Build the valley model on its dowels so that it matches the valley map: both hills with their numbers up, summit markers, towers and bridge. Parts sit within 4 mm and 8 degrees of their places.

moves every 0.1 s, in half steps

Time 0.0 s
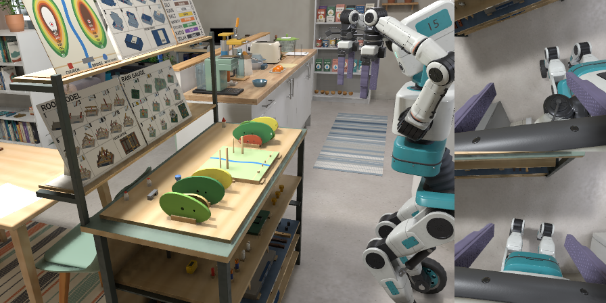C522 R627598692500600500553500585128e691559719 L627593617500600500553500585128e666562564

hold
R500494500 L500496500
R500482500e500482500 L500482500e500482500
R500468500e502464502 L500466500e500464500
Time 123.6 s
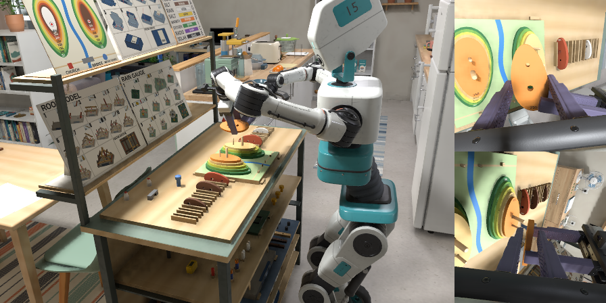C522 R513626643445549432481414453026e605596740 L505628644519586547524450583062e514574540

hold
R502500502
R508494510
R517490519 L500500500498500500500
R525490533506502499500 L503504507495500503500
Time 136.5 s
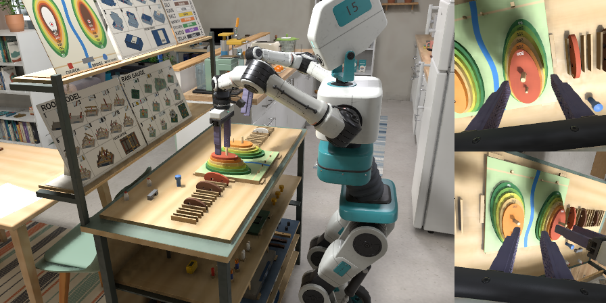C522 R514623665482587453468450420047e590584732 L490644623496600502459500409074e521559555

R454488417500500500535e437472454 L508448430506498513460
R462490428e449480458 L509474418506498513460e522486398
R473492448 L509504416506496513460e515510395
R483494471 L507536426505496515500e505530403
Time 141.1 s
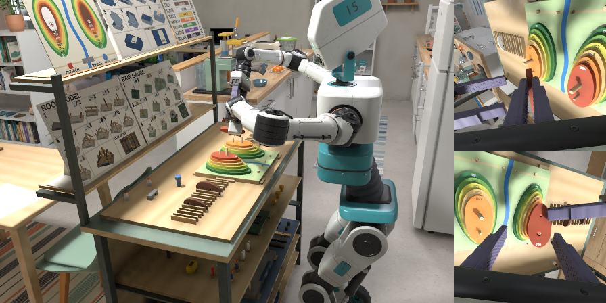C522 R505621648482587453468450420082e577578722 L508627635505554584480583448009e524586506

L520488544522502490500
L513492529515502495500
L508496514
L502498502502500498500
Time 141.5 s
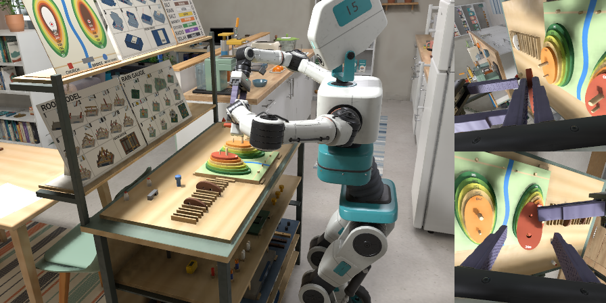C522 R505621648482587453468450420082e577578722 L510626639507548587481587454009e522588507

hold
hold
R496510497502496502500
R491520492503490505500
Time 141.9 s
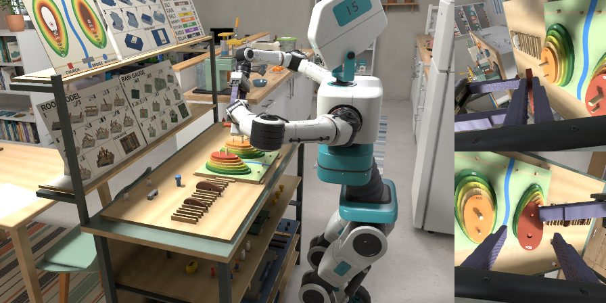C522 R504622647482587454470450419082e577579722 L510626639507548587482587454009e523588507

R490528488503490505500
R490530486501492504500
R494522489
R497512493502500502460
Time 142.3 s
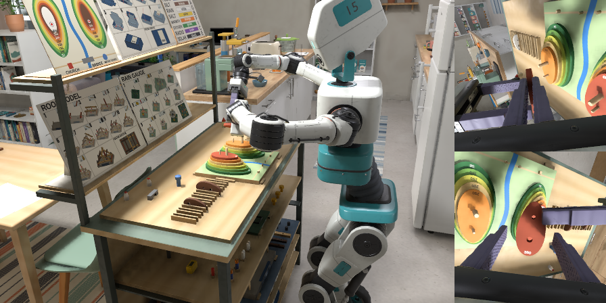C522 R502628645482587454475450417082e574582721 L510626639507548587482587454009e523588507

R499506496502500500460
R500502498500500500460
hold
R500500502500500500460
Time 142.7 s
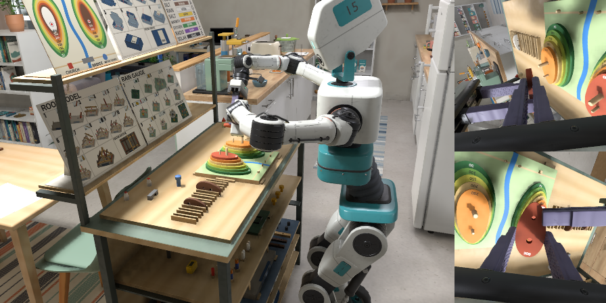C522 R502628644481587454476451416051e574582720 L510626639507548587482587454009e523588507

R500498502500500500490
R500500500500500500490 L500500500500500500517
R500500500500500500490
hold
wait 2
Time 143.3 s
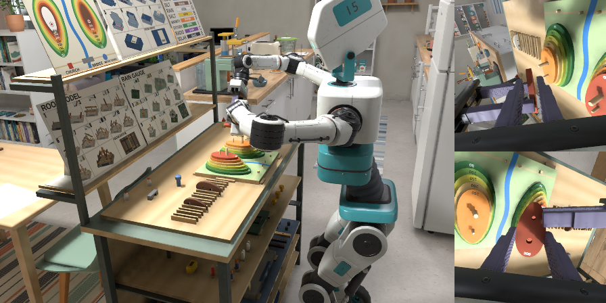C522 R502628644482587454476451416051e574582720 L510626639507548587482587454026e522588507

hold
R500500500500502500500 L500500498
R500502502499512494500 L498496487
R501504506498528487500 L494492475498500502500
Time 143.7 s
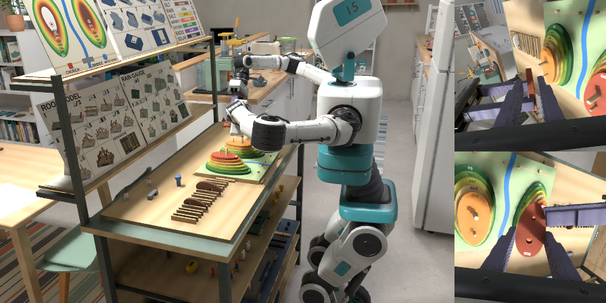C522 R502629645481587455468451419051e574581720 L510626637507548587482587453026e523589506

R504506511498550475500e507480497 L488496451491500504500
R507510518498568465500e506468491 L480502431484500507500e533490463
R507512519499582459500e502466486 L472514418478498510500
R506514521500590457500e499468484 L465524412473498513500
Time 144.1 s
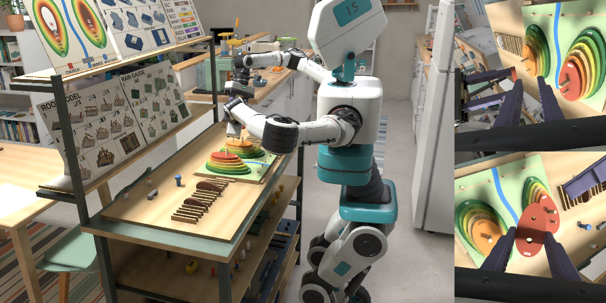C522 R504631649483592464419466452051e575576719 L505627621503560580477578442026e530587498

R508516522499594459500e499470484 L461532410469498515500
R508516522499596461500e499470482 L460534407467498514500
R508514522500596465500e502468480 L460534407467498514500
R506514521504598468500e500468478 L460534407467500514500
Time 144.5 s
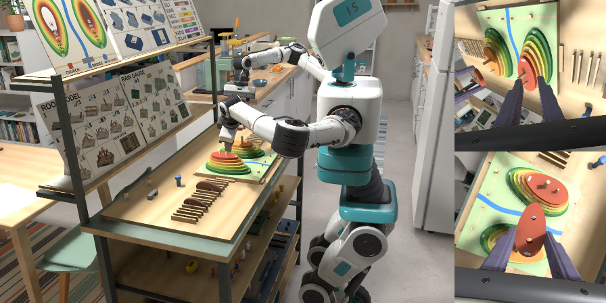C522 R505634654487596475403493522051e575569715 L496634601494577564470559426026e536587493

R506514521505600470500e496468475 L460532407467500512500
R508514522505600472500e497470473 L460534407467500512500
R508514522504600476500e499470473 L460534407465500512500
R506514521506600479500e499470471 L460532407465500512500
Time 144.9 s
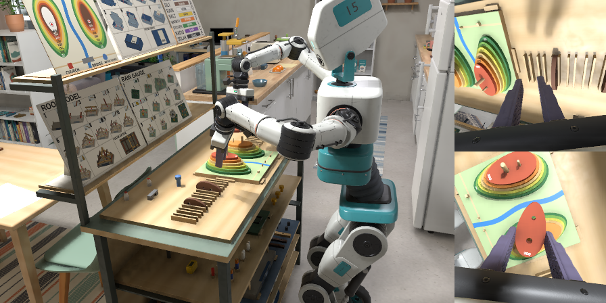C522 R507638658492599487446507584051e575562709 L487642580486589543465536414026e539588490

R506514521507600483500e498470467 L460532407465500512500
R508516522509600485500e495482473 L460534407465500512500
R509518520510590488500e489496482 L461534412468500510500
R505518517508576489500e486504487 L464532420470500509500
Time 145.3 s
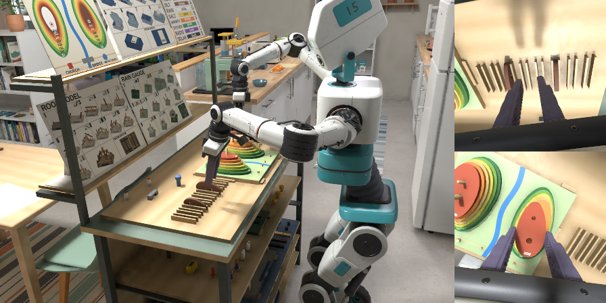C522 R509641663497600498516503599051e573558703 L479649560479596520463511408026e541589489

R502518511505552493500e488512498 L471532436474500508500
R501516504503528496500e491512503 L478528455483500505500
R502508502500512498500 L488520477491500503500
R502502500500504500500 L495512493496500501500
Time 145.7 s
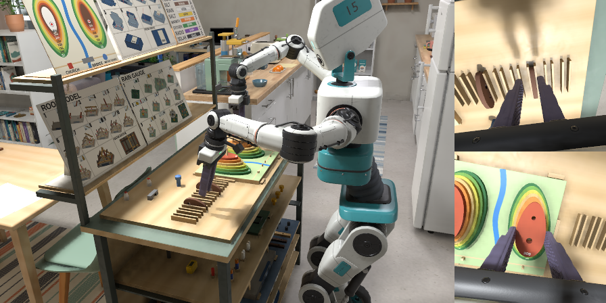C522 R509644664500600500535500594051e571560703 L475654552476597510462500407026e540589489

hold
hold
hold
R500502500500498500500
R500504500
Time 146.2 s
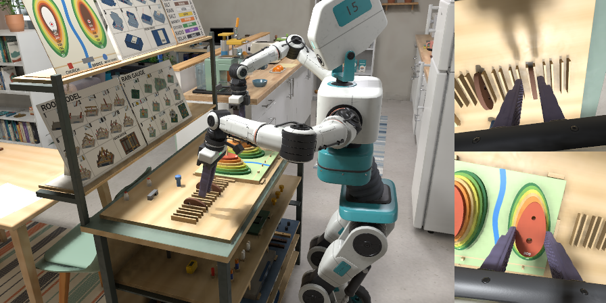C522 R509644664500600500535500594051e571560703 L474655552476597509462500407026e540589489

R500510500500498500500 L498506502
R500516500 L496514501
R498520500 L494524501
R498520500 L492530501
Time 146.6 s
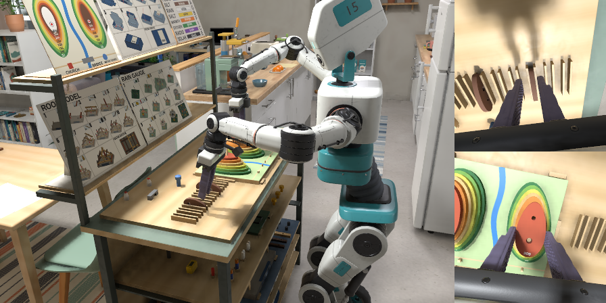C522 R509647664500600500534500594051e570561704 L474658552476597509462500407026e539590489

R498526502 L490530500
R500530502 L492526501
R500526502 L496518501
R498516502 L498510500
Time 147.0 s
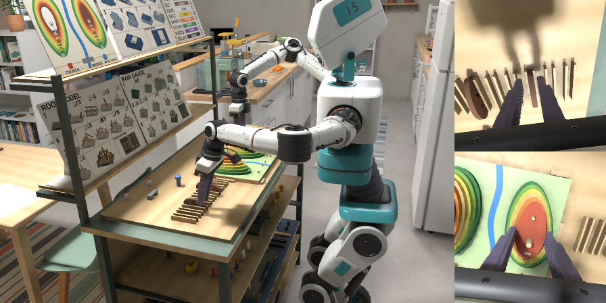C522 R509653664500600500534500594051e569564704 L472663552476597509462500407026e538591490

R498508500
hold
R498506500500500500514 L498500502502500500474
hold
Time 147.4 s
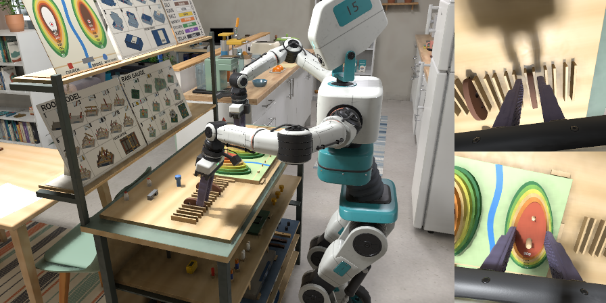C522 R509653664500600499534501594051e569564704 L472664552476597510462500407026e538591490

hold
R500502500
hold
hold
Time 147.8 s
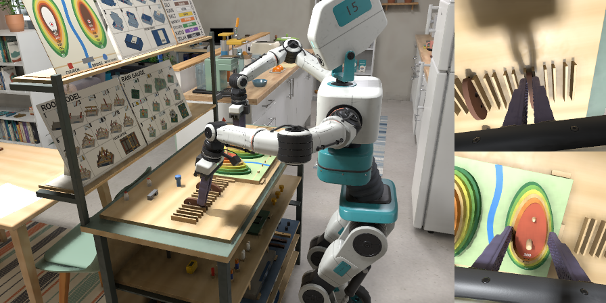C522 R509654664500600500534500594065e569564704 L472664552476597510462500407009e538591490

R500498500
R500488500 L502492500
R499476496498500502500 L502482502
R496458487489500504500e517486507 L501466504504500499500
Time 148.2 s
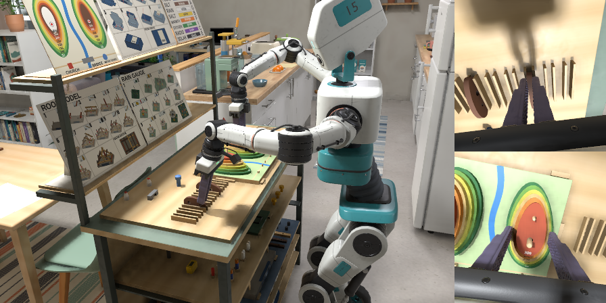C522 R509651664499600499534501594065e570564705 L472662552476596510462500407009e538591490

R496442479482500507500 L504450509509500497500
R493434472474502510500 L512442524517500495500
R492432466468502510500 L519446542521498494500
R489434461467502512500 L525456563524498492500
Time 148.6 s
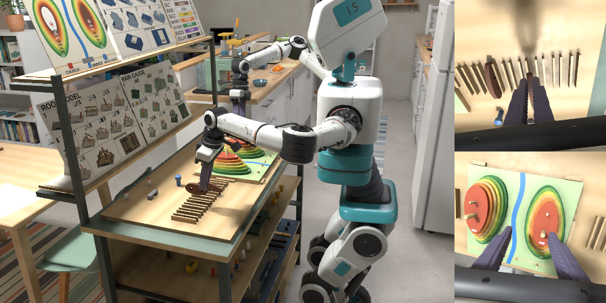C522 R507637658492598480534521591065e576562710 L474650558479595521463512408009e540590489

R489434459467502512507e527502529 L534466581526500490500
R490438464468502510500e524504527 L539474590528500491500
R491446470472502509500e518508524 L540476593530500491500
R494464479481502507500 L540476593530500489500
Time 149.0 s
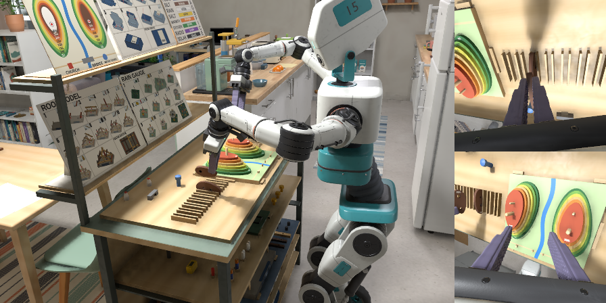C522 R505623650484589458533545583065e581563716 L483644577485590540465533412009e538589490

R496480487489500504500 L540474595530500489500
R499492494493500503500 L540474595528500489500e488490512
L540474593528502489500
R500500500500500500500 L540474593528502489500
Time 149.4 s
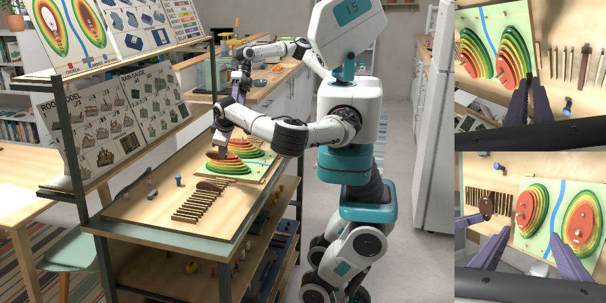C522 R505621648481586453532550580072e582564718 L492638598492580559469554422009e535587494

L540476593528500489500
L540476593528500489500
L540474593529502487500e475500526
L538474592529502487500e472498534
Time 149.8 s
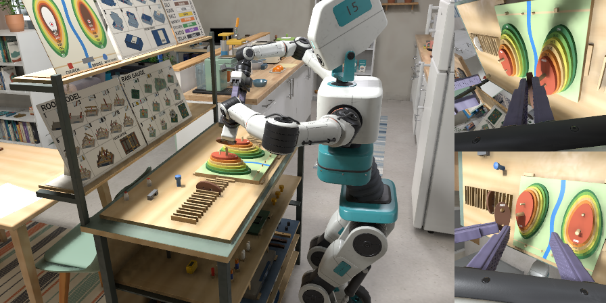C522 R505621648481587454532550580072e582564718 L501632619500567575474572436009e529587499

L539476590528502489500e472502534
L536478582526502490500
L528482568520502491500
L519488544513502494500
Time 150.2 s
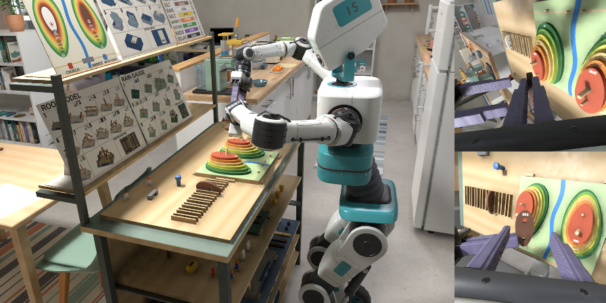C522 R505621648481587454532550580072e582564718 L508627637506552585480584450009e523587507

L510494524509500496500
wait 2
L500500500
hold
R500502500
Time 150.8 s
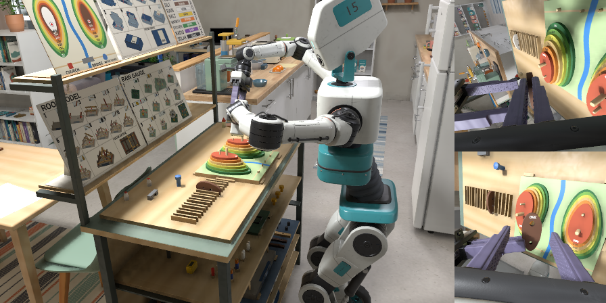C522 R504621648481587454532550580072e582564718 L510626640507548587481587454009e522588508

R499510496502494502500
R497520491503490507500
R496528487503490507500
R496530487501492504500
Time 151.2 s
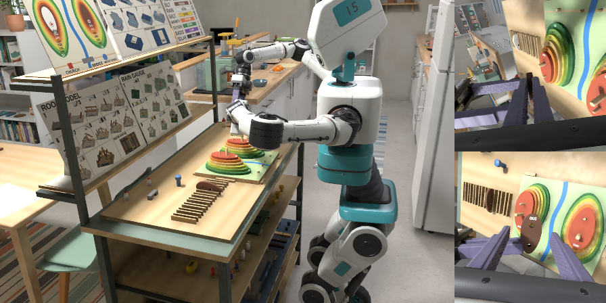C522 R504625646481587454526550583072e580566718 L510627640507548587481587454009e522588508

R496524489502494502500
R497514493500498500460
R498506498500500500460
R500500500500500500460
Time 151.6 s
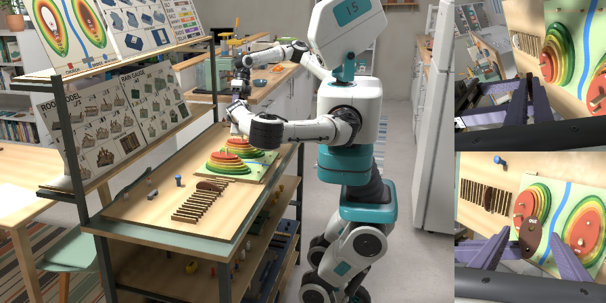C522 R503628645482587454523550584072e579567717 L510627640507548587481587454009e522588508

hold
hold
R500500500500500500460
R500500500500500500460
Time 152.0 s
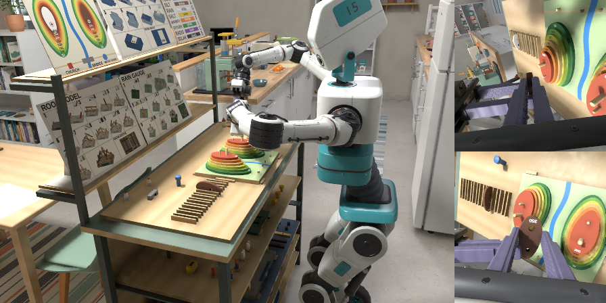C522 R503628645482587454523550584040e579567717 L510627640507548587481587454009e522588508

hold
L500500500500500500517
hold
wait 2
R500500500500498502500 L500500498
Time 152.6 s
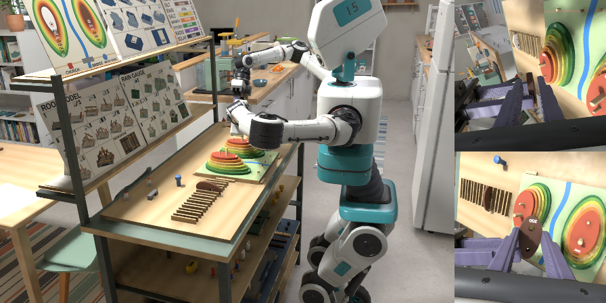C522 R503628645482587454523550584040e579567717 L510627640507548587481587454026e522588508

R500502502503488505500 L498496487
R501506506508474510500e495500495 L496492475498500502500
R504508513517452517500 L489496457491500504500
R505510519524430525500 L486504445484500509500
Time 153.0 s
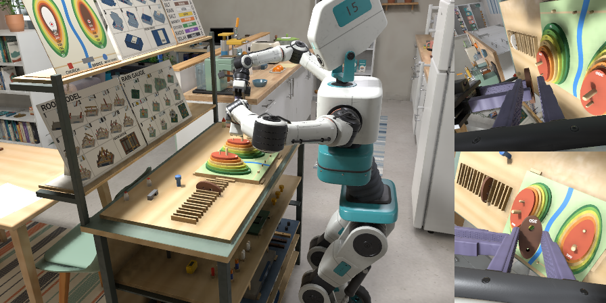C522 R504629646484588456500544590040e577568717 L509626634506551586480585451026e525588504

R504514521527418529500e485514495 L479516435476498512500
R504516521529410534500e489508496 L474528432469498513500
R506516521529406532500e489510496 L472532432467498514500
R506516523528406527500e487512494 L471534434467498516500
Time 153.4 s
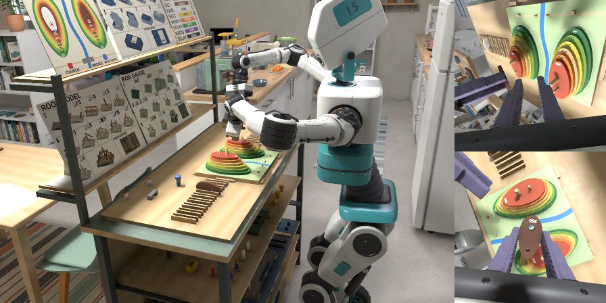C522 R505633651489594467434518573040e574571716 L503631620499568573473570434026e529585500

R506516523526404523500e485514493 L471534434465498514500
R506516523525402521500e483512491 L472534432465498514500
R504516523523400518500e485510491 L472534432465500514500
R504514521522400514500e485512491 L472536432465500514500
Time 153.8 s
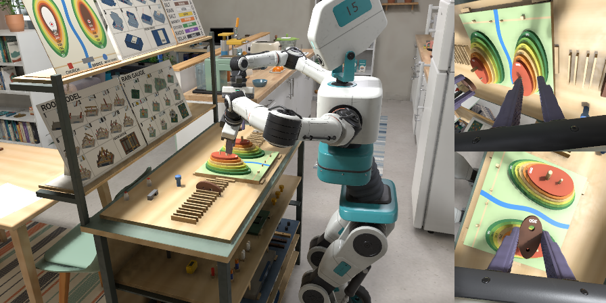C522 R506636656494597479400496508040e571574714 L497638604490584553467547418026e531582499

R506514523522400512500e487510492 L471534434465500514500
R506516523519400509500e487512492 L473534434463500512500
R504516521517400505500e486512489 L474534432464500510500
R504516521518404503500e486510489 L471534434466500510500
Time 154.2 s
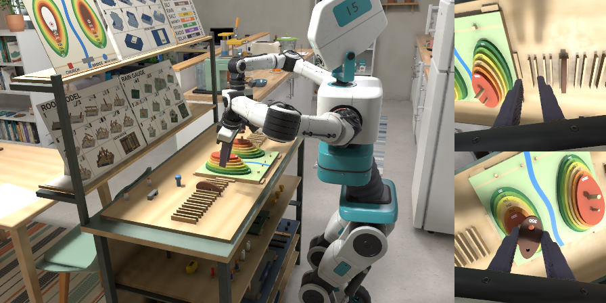C522 R507640661499600491424493435040e568577712 L491646589481594529463520409026e531579500

R505518517516420503500e491508494 L474534442470500509500
R503518515510440502500e496508499 L480532456474500508500
R503516509506464501500 L487528473483500505500
R501512504502484500500 L490520486491500503500
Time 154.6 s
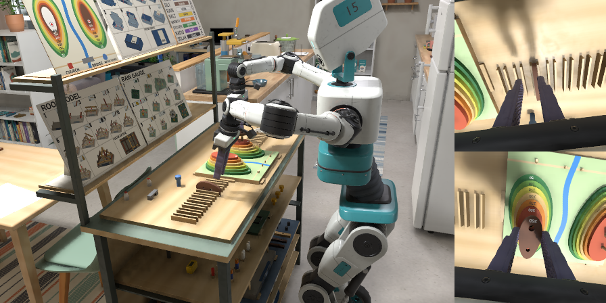C522 R508643664500600499462499407040e567579712 L486653579476597511463501407026e529578503

R500506500 L495510495
R498500500500500500500 L500504500
hold
R500500500
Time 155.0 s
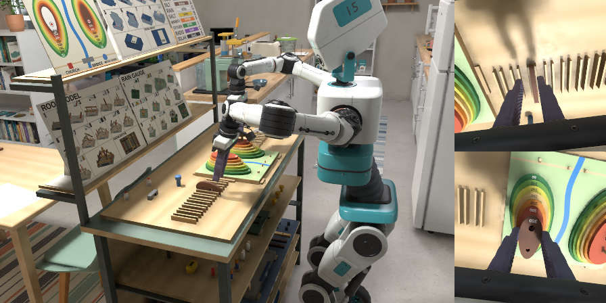C522 R508644665500600500464500407040e566579712 L485655579476597509463500407026e529578503

L500500500
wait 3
R500502500 L498502498
R500508500 L497508495
R500514500 L495514495
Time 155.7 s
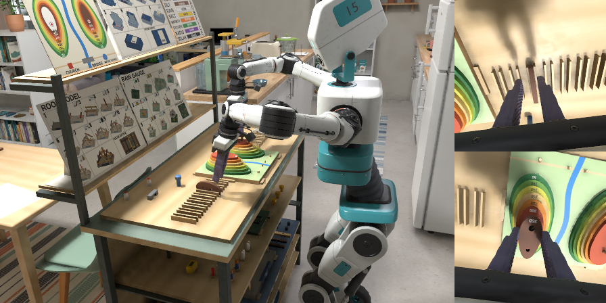C522 R508645665500600500464500407040e566580712 L485655578476597510463500407026e529579503

R500518500 L492522497e497500504
R500520500 L492530499
R500520500 L491528503
R500518500 L493524503
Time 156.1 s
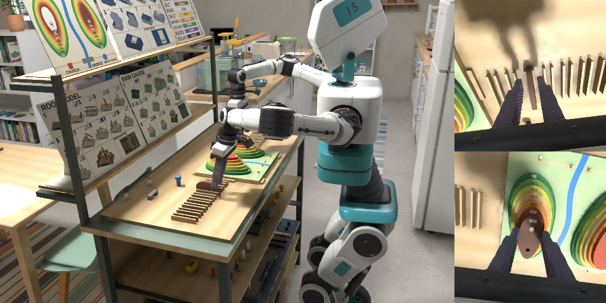C522 R508649664500600500464500407040e566582712 L483661578476597509463500407026e528580504

R500514500 L496516501
R500510500 L498510500
hold
L500502502
